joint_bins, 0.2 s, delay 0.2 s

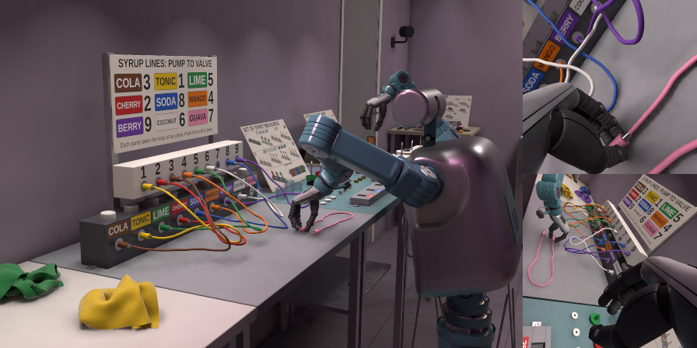R joints 138 80 -72 94 128 -96 -20, 426 -372 288, 8 17 -98, 58 79 19, 25, tips 15 27 124, 24 67 126, 7 67 125. L joints 142 34 -125 135 63 -73 100, 485 157 16, 2 16 -99, -100 3 -2, 9, tips 15 -34 124, 23 -58 125, 6 -58 125. Torso joints 152. Base. Camera -217 1855 520, 44 -88 -18, -89 -45 0

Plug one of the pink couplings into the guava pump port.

128 128 128 128 128 128 128 65 128 128 128 128 128 128 128 128 128 143 132 135 123 148 139 99 0 128 128 128 128 128 128 128 128 128 128 128 128 128
